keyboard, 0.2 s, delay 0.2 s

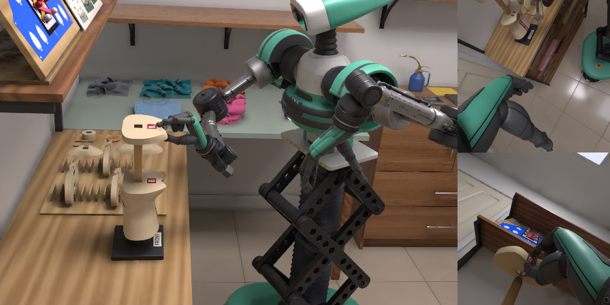R -141 561 1367, -93 -6 -35, 9 -99 -6, 4, tips 17 34 124, 17 61 126, 6 45 63, -10 43 56, -22 42 51. L 264 548 1097, 33 93 -14, 86 -36 -37, 96, tips 15 12 123, 21 -106 124, 4 -106 125, -13 -107 122, -28 -104 102. Base. Camera 910, 2 41 91, 100 -6 0

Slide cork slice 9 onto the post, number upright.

R> f12 x4 thumb 0 -3 1 index -1 4 1
